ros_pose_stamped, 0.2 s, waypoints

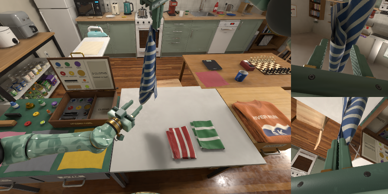R 582 -38 1405, 35 1 -94, -67 71 -24, 2. L 465 47 1099, 82 -56 -6, 57 82 4, 44. Base. Head 0 46. Camera 108 0 1523, 70 0 -72, 0 -100 0
right_pose: {position: {x: 0.5820, y: -0.0383, z: 1.4047}, orientation: {x: -0.378, y: 0.909, z: -0.064, w: 0.164}}
right_gripper: {position: 0.0018}
left_pose: {position: {x: 0.4652, y: 0.0475, z: 1.0988}, orientation: {x: 0.228, y: 0.692, z: -0.191, w: 0.657}}
left_gripper: {position: 0.0436}
base: {forward: 0.0000, left: 0.0000, turn_left: 0.000}
head: {pan: 0.000, tilt: 0.800}

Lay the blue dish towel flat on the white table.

right_pose: {position: {x: 0.5825, y: -0.0305, z: 1.4045}, orientation: {x: -0.379, y: 0.908, z: -0.064, w: 0.164}}
right_gripper: {position: 0.0006}
left_pose: {position: {x: 0.4596, y: 0.0333, z: 1.0907}, orientation: {x: 0.180, y: 0.698, z: -0.153, w: 0.676}}
base: {forward: 0.0001, left: -0.0001, turn_left: 0.000}
